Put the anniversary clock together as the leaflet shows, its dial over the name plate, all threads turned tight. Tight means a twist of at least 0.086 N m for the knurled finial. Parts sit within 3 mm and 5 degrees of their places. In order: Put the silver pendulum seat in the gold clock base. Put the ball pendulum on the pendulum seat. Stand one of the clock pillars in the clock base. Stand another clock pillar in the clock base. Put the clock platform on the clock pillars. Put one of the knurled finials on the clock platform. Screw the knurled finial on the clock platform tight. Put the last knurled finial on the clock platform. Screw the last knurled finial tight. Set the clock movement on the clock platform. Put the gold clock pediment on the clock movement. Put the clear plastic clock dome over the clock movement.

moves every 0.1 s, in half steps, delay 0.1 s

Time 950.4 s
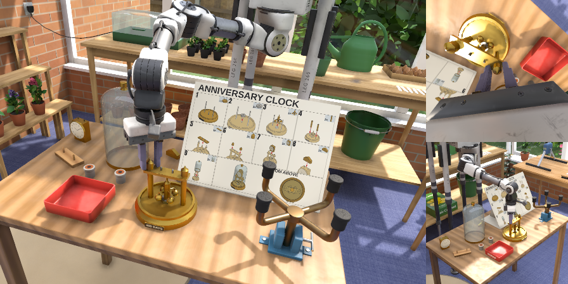C530 R468613407500600500417500444025e478539495

R500498500502390501500e497510501
R500500500502390501500
R500502500500390500500e496510503
R499502502500392500500
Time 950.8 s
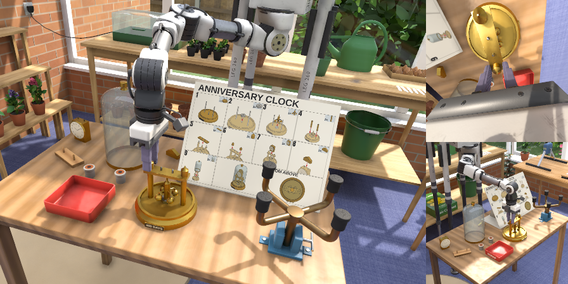C530 R468613407500600500483500401025e477541496

R498500499502392501500e499510502
R500500500502390501500
R501500498503390499500e501508498
R500500500503390499500
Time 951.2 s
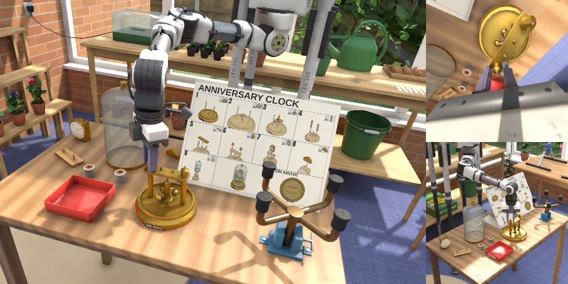C530 R468614407500600500558500419025e476544496

R500500500500390500500e499502502
R500500500500390500500
R500500500500390500500
R500500500502390501500e499508502
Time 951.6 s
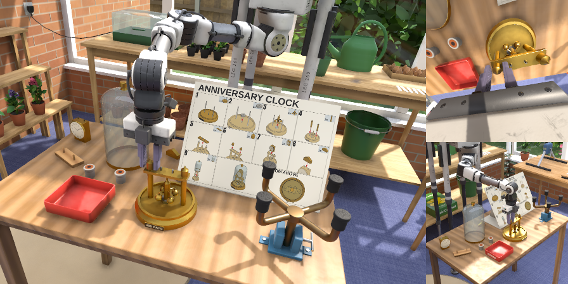C530 R467613407500600500599500485025e476545496

R500502500502390501500
R500498500502390501500e501500498
R500500500500392500500
R500500500500392500500
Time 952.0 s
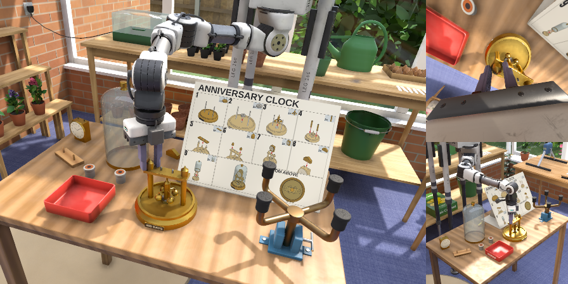C530 R468614407500600500580500560025e476547496

R500502500500390500500e498508499
R500500500502390501500
R500498500502390501500e501500498
R502500501500390500500
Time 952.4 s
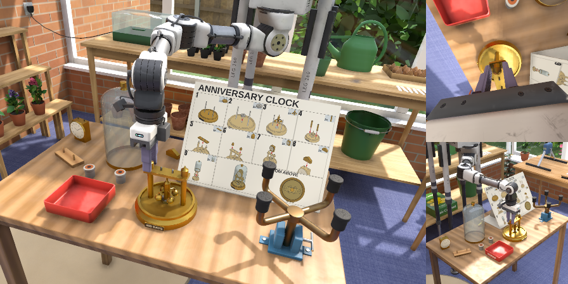C530 R467613407500600500513500599025e475548497

R500500500500390500500e499500502
R500500500500414500500
R500500500502456501500
R500500500
